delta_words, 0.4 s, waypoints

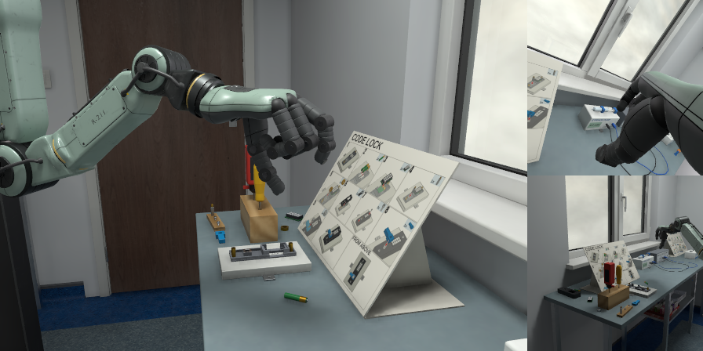R 53 126 547, 47 87 -15, 74 -48 -47, 46, tips 20 7 149, 21 92 136, 8 52 90, -14 48 80. Base. Camera 398, 0 24 97, 100 1 0

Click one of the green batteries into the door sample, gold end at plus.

R right 17 down 37 away 30 tipnear 11 ccw 21 close 22t502517480i502489495m500500500r500500501
